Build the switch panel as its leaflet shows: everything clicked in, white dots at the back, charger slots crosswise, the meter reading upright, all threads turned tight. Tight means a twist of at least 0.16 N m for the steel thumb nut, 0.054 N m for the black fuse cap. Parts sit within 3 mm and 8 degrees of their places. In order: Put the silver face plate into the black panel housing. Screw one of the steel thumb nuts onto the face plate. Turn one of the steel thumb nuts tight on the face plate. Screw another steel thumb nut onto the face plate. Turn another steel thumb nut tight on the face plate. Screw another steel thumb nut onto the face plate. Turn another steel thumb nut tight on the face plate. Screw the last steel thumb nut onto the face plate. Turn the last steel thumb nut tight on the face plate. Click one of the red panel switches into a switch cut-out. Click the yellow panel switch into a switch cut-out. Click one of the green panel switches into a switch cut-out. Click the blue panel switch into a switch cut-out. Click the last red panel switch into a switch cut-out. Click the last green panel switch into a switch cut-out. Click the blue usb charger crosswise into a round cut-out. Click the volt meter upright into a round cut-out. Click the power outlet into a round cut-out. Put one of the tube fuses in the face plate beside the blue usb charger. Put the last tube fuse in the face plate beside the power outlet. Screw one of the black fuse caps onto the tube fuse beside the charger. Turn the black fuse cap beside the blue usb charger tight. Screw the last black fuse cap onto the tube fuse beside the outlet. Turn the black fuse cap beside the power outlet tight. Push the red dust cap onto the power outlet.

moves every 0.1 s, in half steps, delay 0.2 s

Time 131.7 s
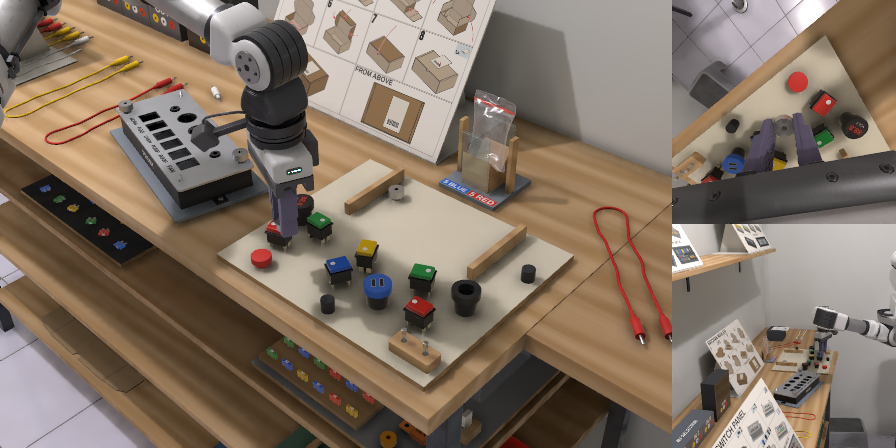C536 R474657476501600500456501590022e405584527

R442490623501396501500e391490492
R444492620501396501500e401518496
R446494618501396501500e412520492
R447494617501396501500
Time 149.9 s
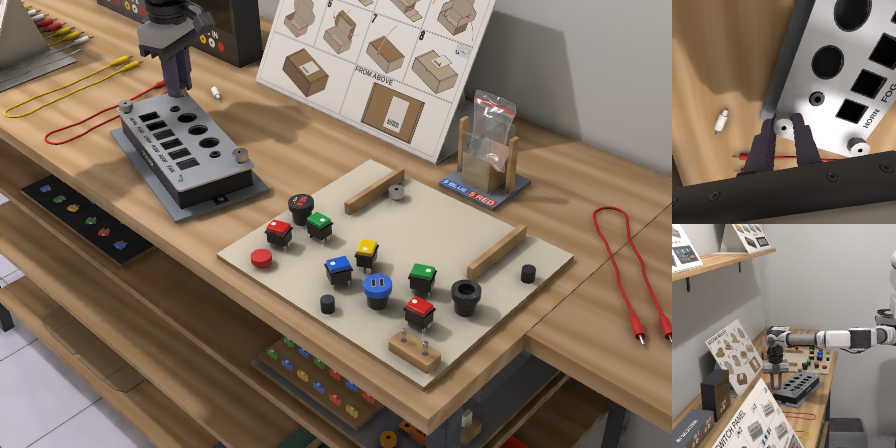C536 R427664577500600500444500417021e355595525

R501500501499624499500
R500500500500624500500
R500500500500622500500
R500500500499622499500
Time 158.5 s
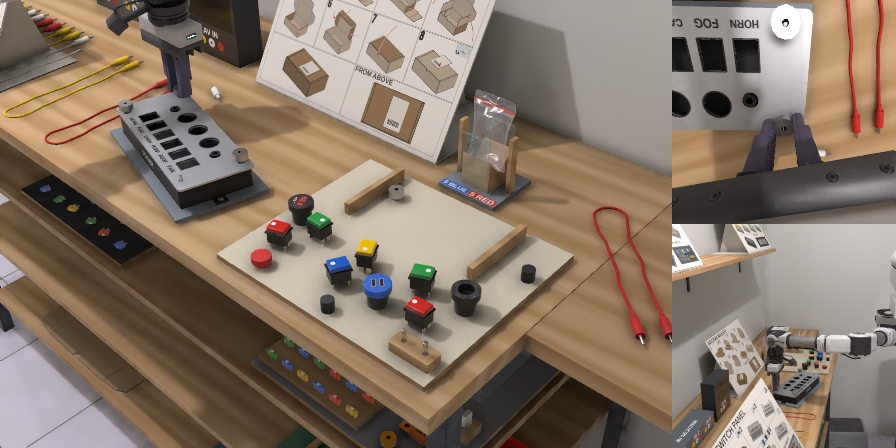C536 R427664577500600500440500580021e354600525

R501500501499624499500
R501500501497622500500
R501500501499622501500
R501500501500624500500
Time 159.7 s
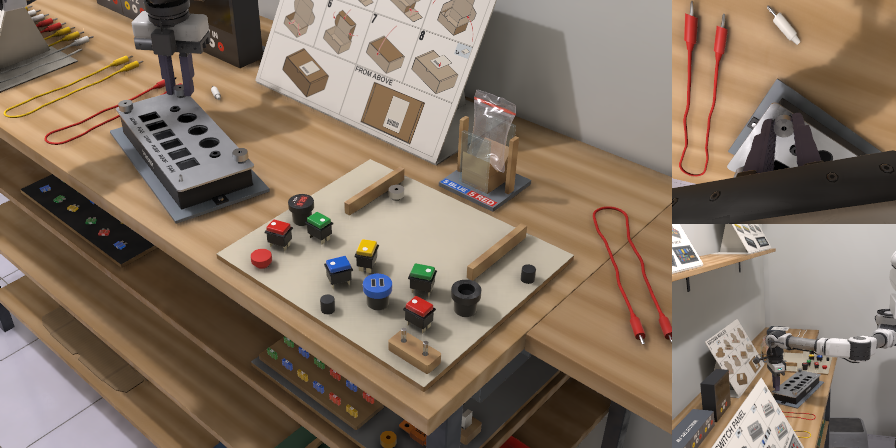C536 R427664577500600500595500468021e353605526

R501500501500552500500
R501500501500516500500
hold
hold
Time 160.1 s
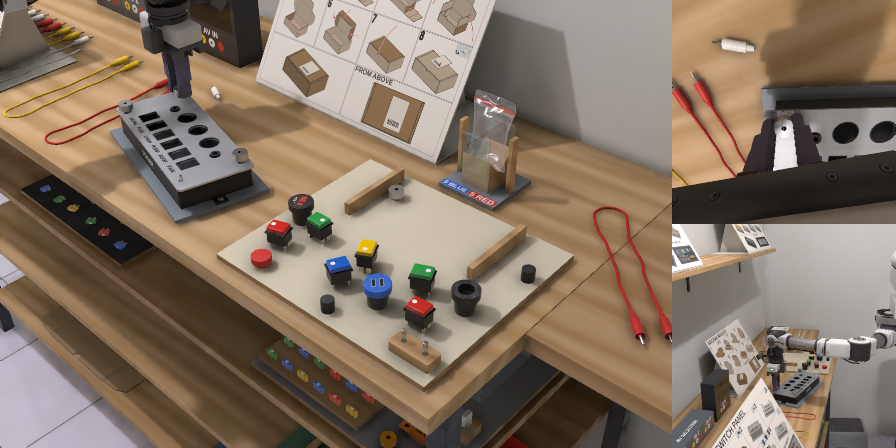C536 R427664577500600500565500424021e353605526

R500500500500500500510
R500500500500500500508
hold
hold
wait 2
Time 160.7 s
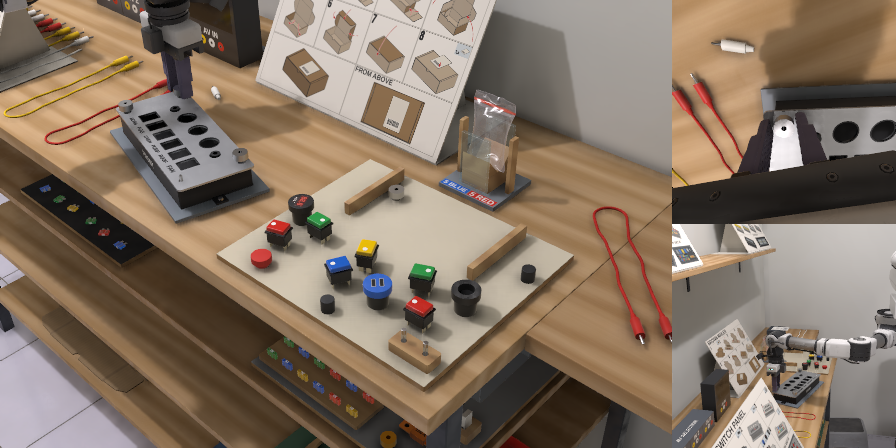C536 R427664577500600500564500423029e353605526

R500500500500474500500
R500500500500428500500e501506501
R500500500500392500500
R500500500500378500500
R500500500501376501500
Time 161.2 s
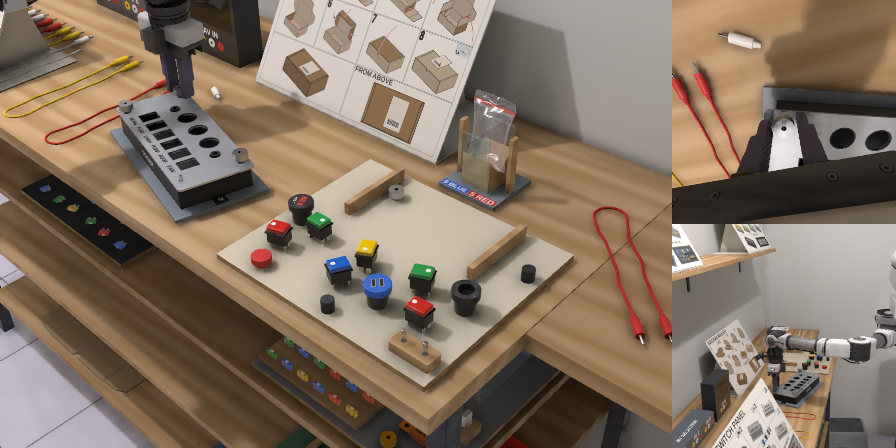C536 R427664577500600500579500438029e353606526

R500500500501376501500
R500500500501378501500
R500500500501378499500
R500500500501376499500
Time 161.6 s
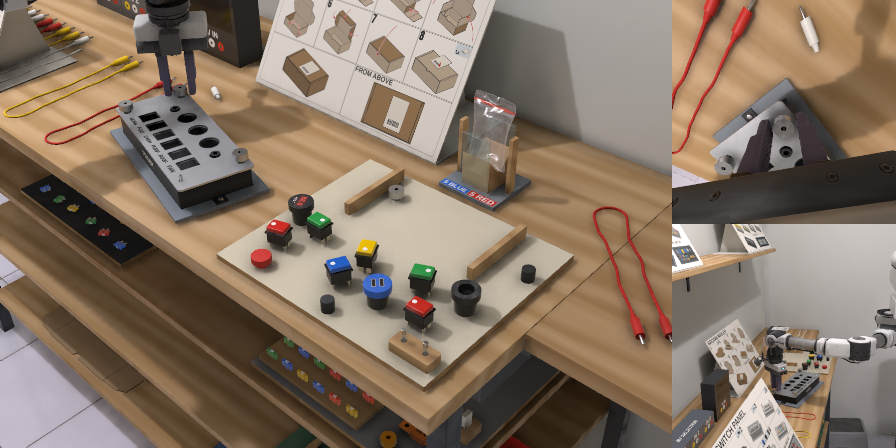C536 R427664577500600500598500519029e354605526

R500500500500376500500
R500500500500376500500
R500500500501376501500e499498499
R500500500501376501500
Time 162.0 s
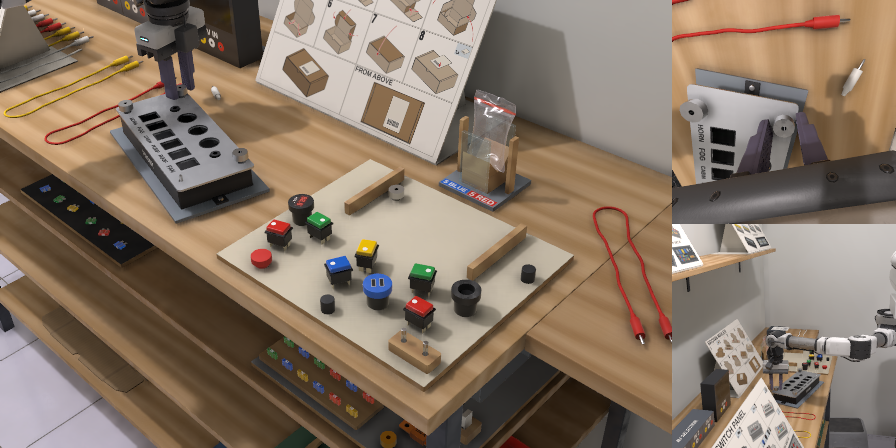C536 R427664577500600500550500586029e354603526

R500500500500378500500
R500500500501378499500
R500500500503376500500
R500500500501376501500
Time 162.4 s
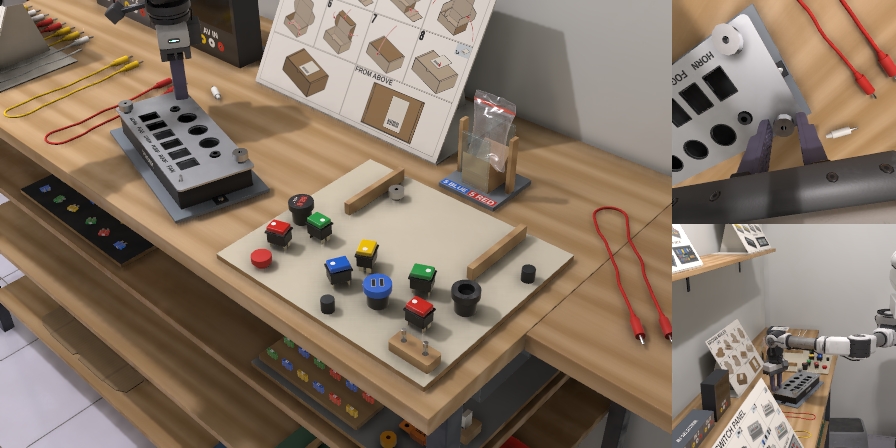C536 R427664577500600500468500595029e354602526

R500500500500376500500
R499500501500376500500
R500498500501376501500
R500498500501378501500
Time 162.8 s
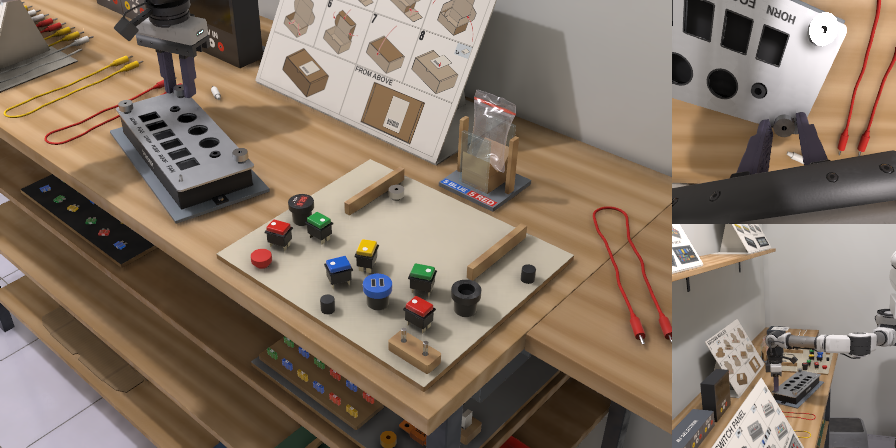C536 R427664577500600500407500538029e354600525

R500500500503378500500e499494499
R500500500501402499500
R500500500500448500500
R500500500500484500500
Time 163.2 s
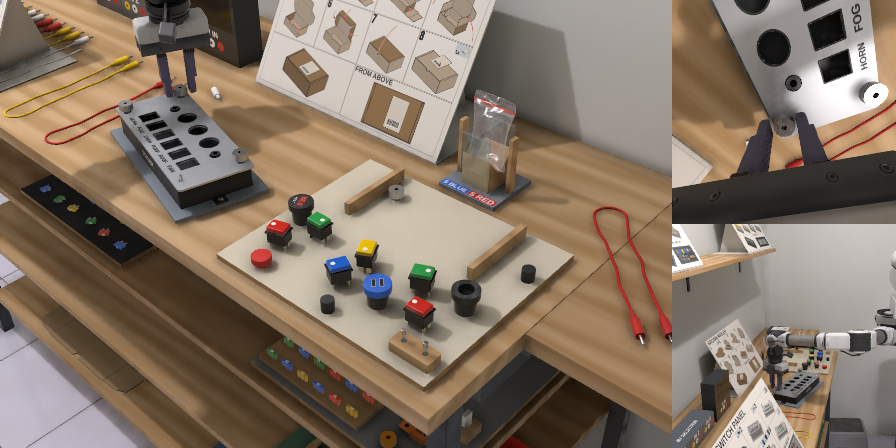C536 R427664577500600500411500455029e354597525

hold
hold
R500500500500500500472
hold
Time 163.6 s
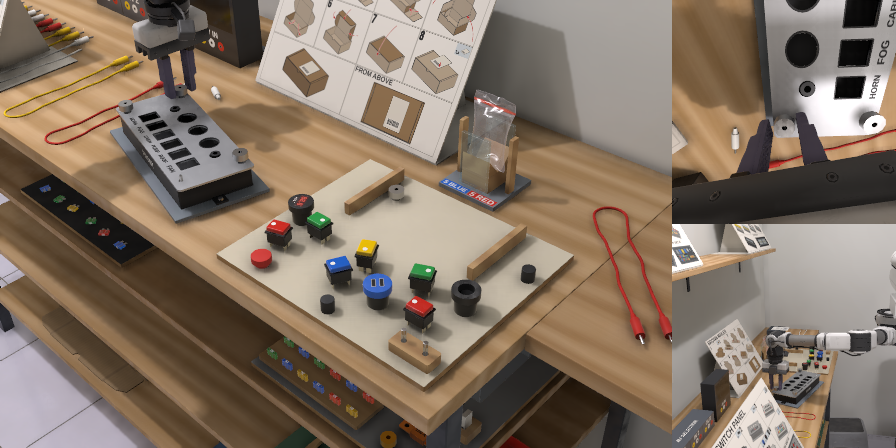C536 R427664577500600500424500435029e354597525

hold
hold
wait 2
R501500501500508500500
R501500501500546500500
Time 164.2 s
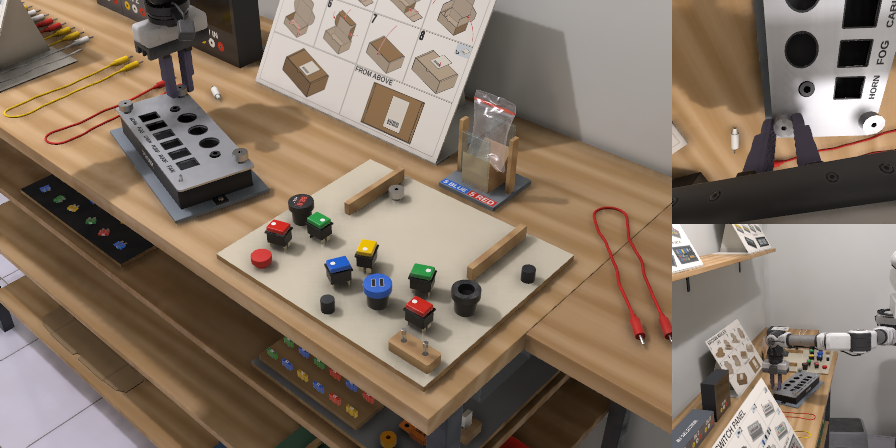C536 R427664577500600500424500435021e354597525

R501500501500588500500
R500500500499614501500
R500500500497618500500
R500500500497620500500
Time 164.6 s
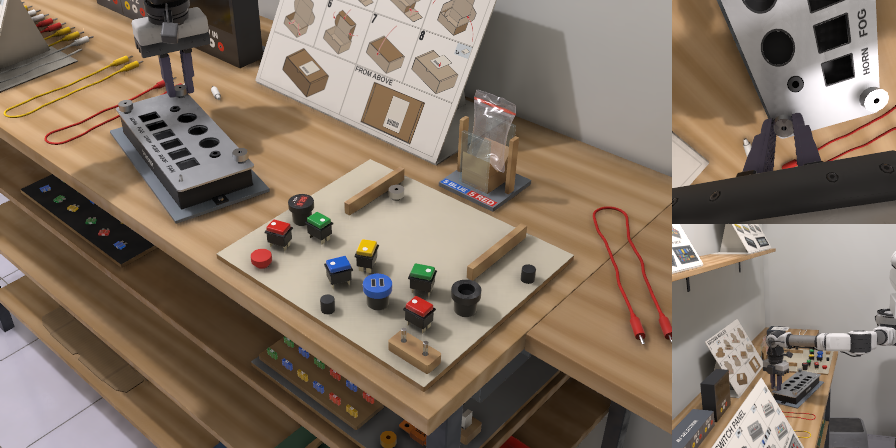C536 R427664577500600500405500469021e354598525

R501500501500618500500
R501500501500618500500
R500500500500618500500
R500500500499618499500
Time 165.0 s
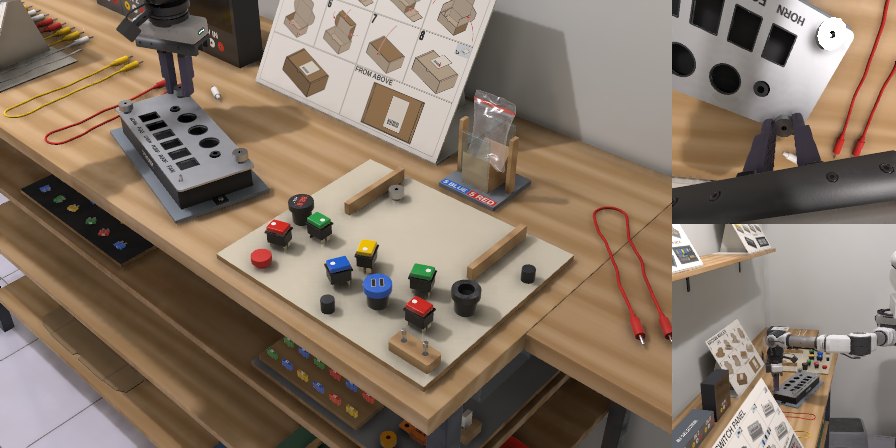C536 R427664577500600500413500549021e354600525

R500500500497618500500
R500500500497618500500
R500500500500618500500
R500500500499618499500
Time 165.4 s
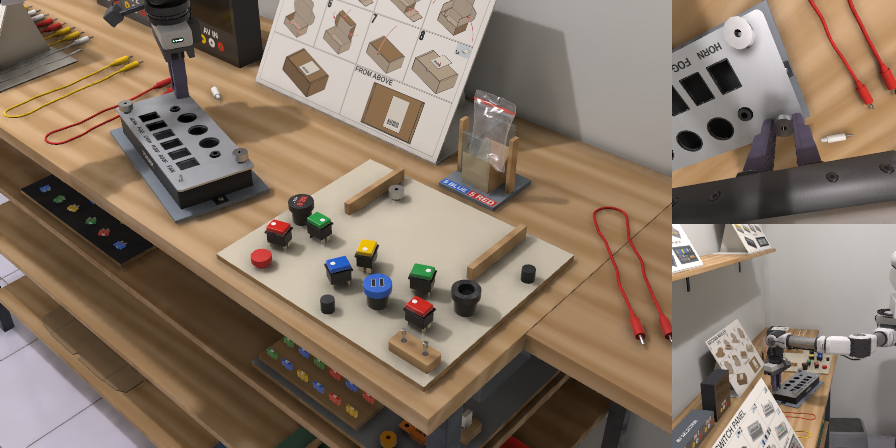C536 R427664577500600500476500597021e354602526

R500500500497618500500
R500500500497618500500
R501500501500618500500
R501502501500620500500
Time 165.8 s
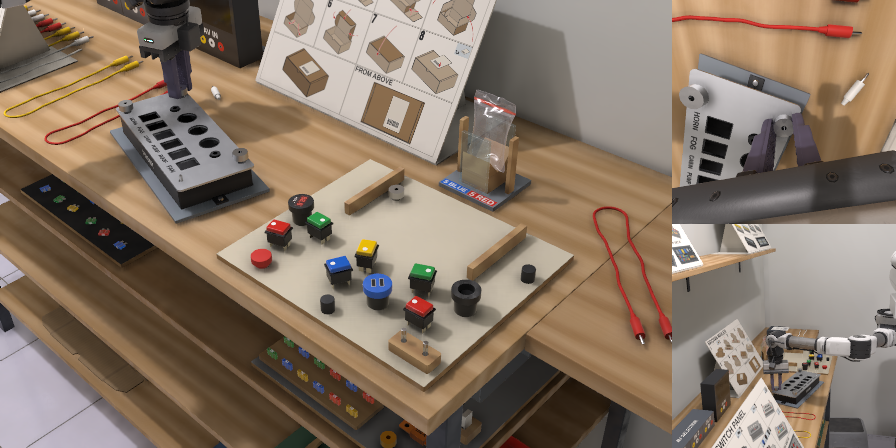C536 R427664577500600500554500584021e353603526

R501502501500620500500
R500502500497620500500
R501502499497614500500
R501500499500576500500
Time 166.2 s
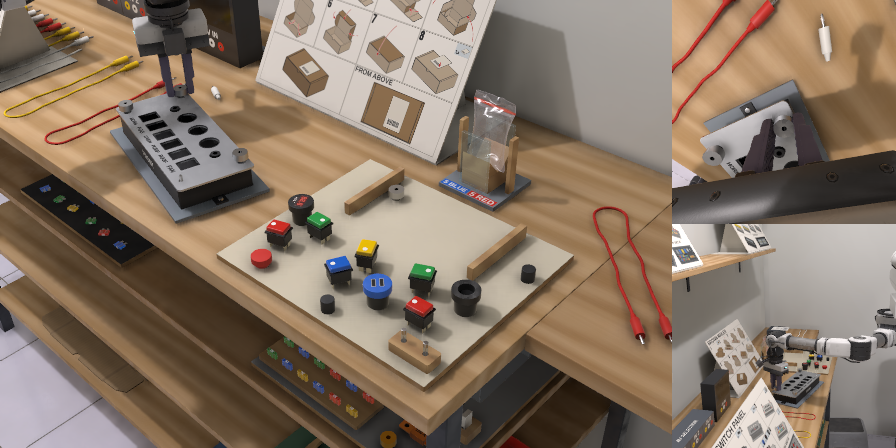C536 R427664577500600500598500519022e353604526

R500500500500534500500
hold
hold
hold
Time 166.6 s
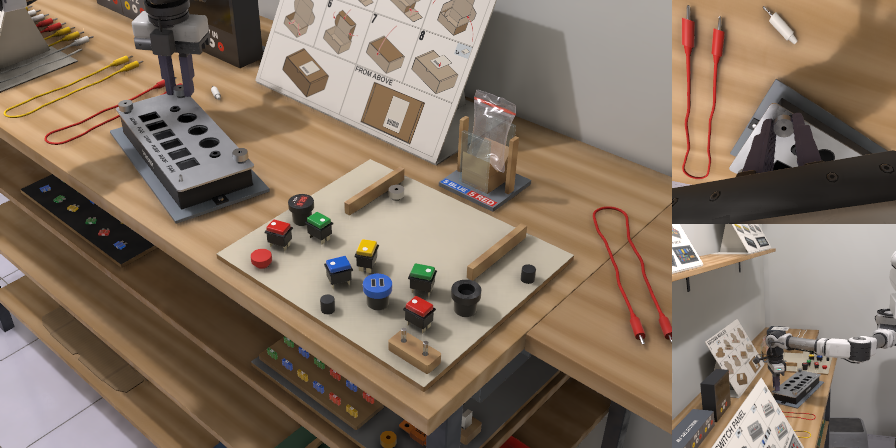C536 R427664577500600500597500475021e353605526

R501500501500498500512
hold
hold
hold
R503490497
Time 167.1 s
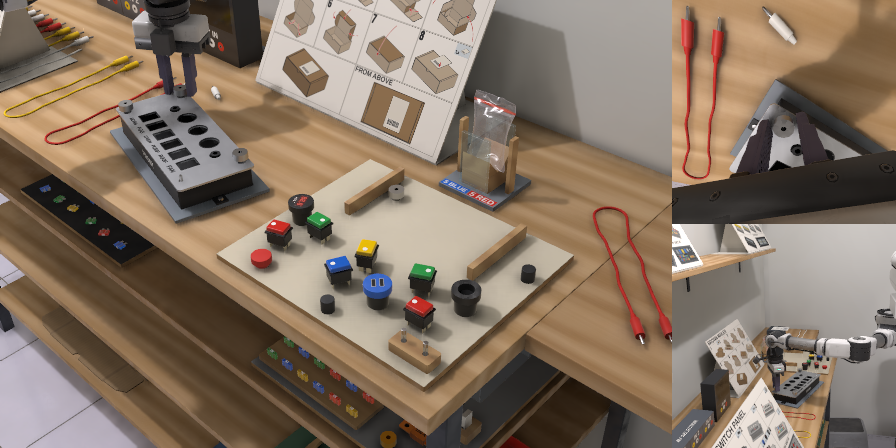C536 R427664577500600500597500475033e354605526

R507470493
R529460478500492500500
R563464452501478501500
R595478429501464501500
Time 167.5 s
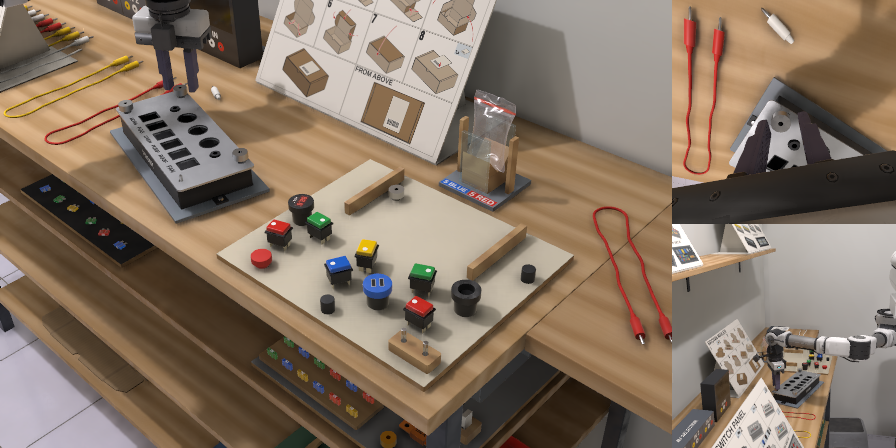C536 R428660576500600500597500476033e354604526

R611490417500456500500e559494519
R615500413500452500500
R617504411500448500500
R617506412500446500500
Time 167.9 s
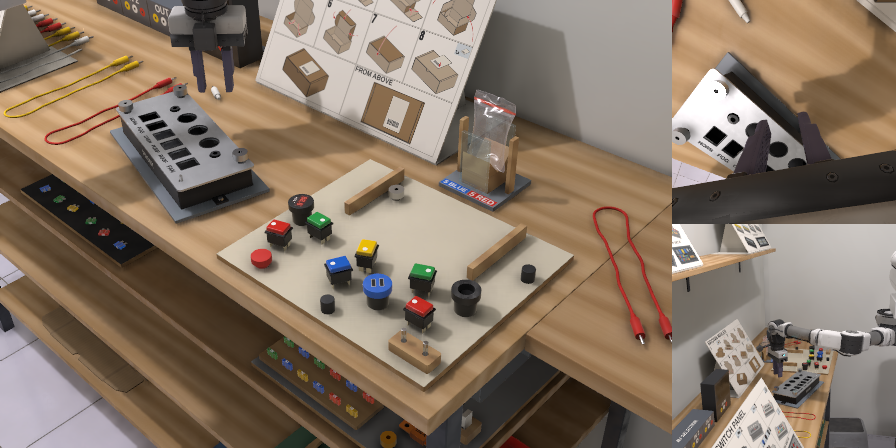C536 R447656562500600500600500501033e362600528

R617506412501446499500
R618506410501446499500
R618506410501444499500
R617508412499446499500
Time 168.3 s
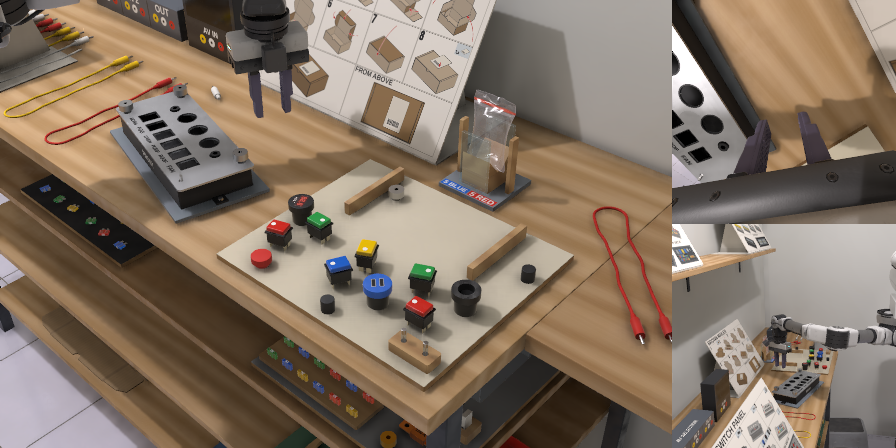C536 R471658544500600500593500537033e380599532

R617508412500448497500
R617510414501450499500
R614512414501452499500
R596516428500460500500
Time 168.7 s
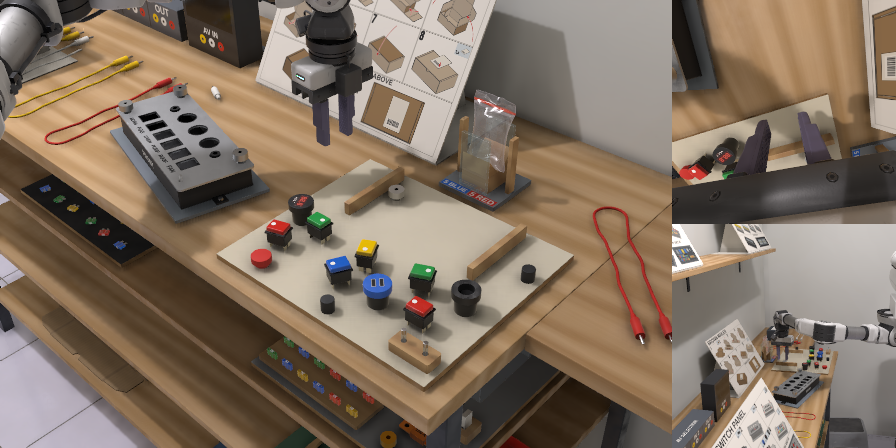C536 R494659526500600500573500568033e402598531

R569520449501472499500
R540518471501486499500
R516512488
hold
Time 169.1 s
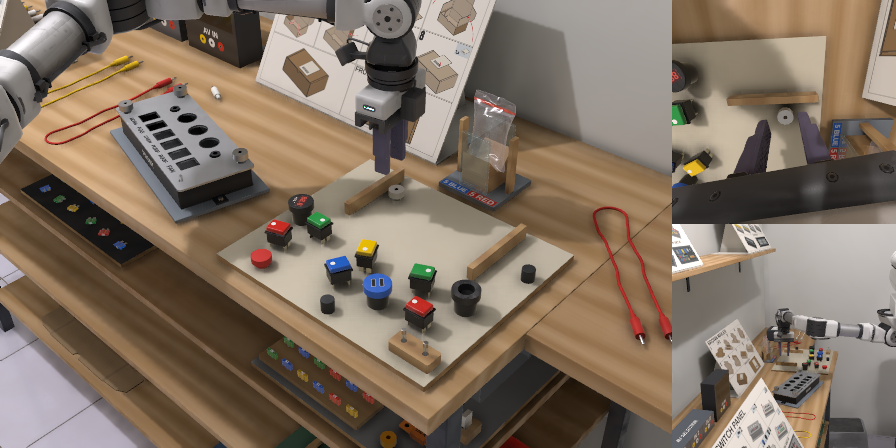C536 R512663513499600500554500584033e422599526

R499500501499500499500
hold
R500502500
R500524500
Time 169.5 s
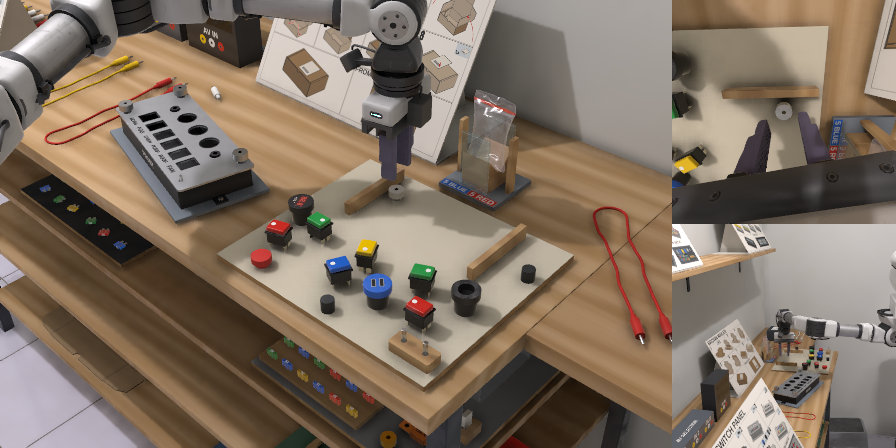C536 R513664512500600500554500584033e424600525

R499546499
R499554499
R501544499
R500524500
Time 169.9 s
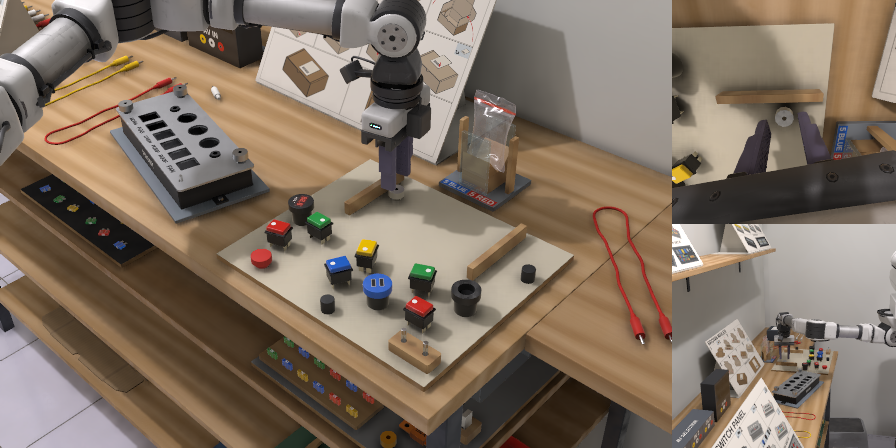C536 R512669512500600500554500584033e424602525

R500508500
hold
hold
R500500500500500500467
hold
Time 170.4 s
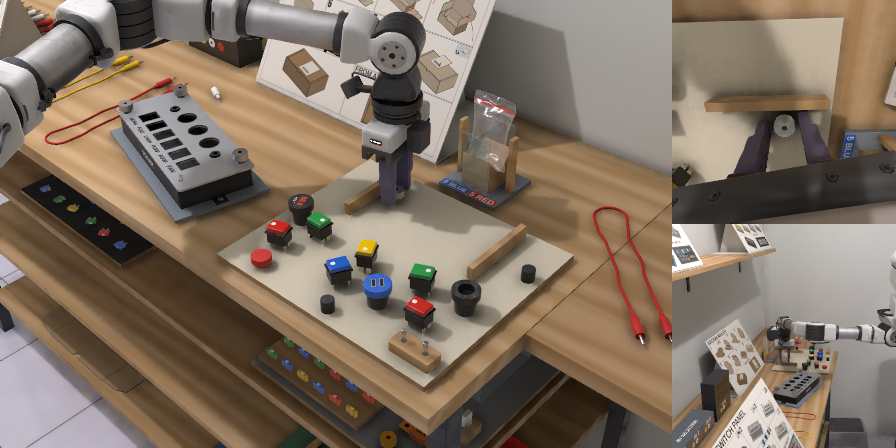C536 R513674512500600500554500584033e424605525

hold
hold
hold
hold
R500486500
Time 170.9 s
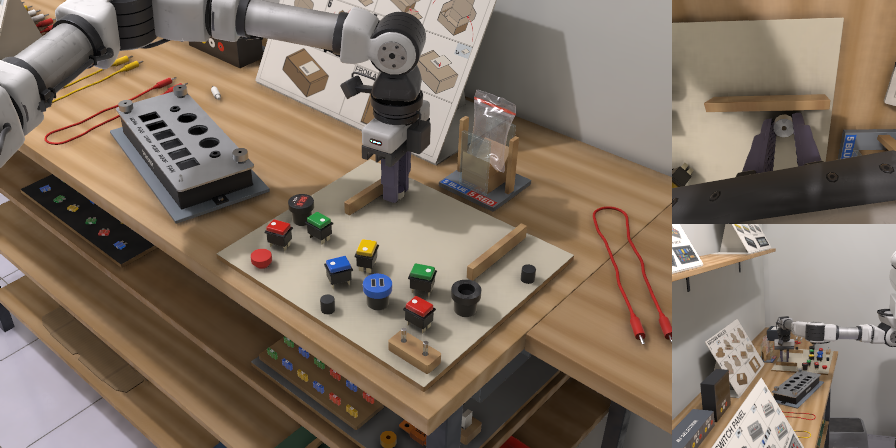C536 R513674512500600500554500584021e424605525

R500460500
R492438500500488500500
R473432500500470500500
R450440501500444500500e452466513
R428454502500418500500
